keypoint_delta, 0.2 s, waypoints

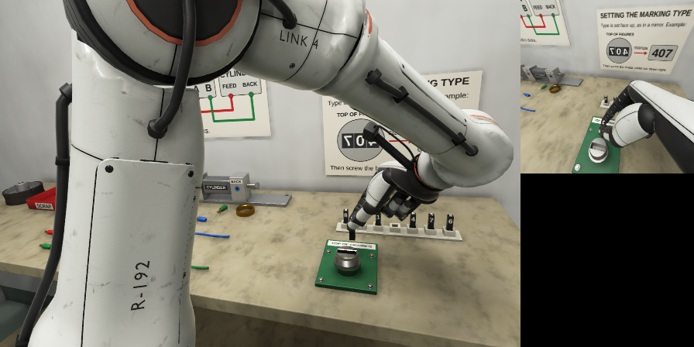R 165 338 602, -52 82 24, 41 0 91, 0, tips 22 53 176, 23 81 177, 9 64 89, -14 61 79, -31 60 72. Base. Camera 1331, -4 33 94, 99 11 0

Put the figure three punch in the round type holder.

R496500490t502516495i502485495m500500500r500500500l501500500
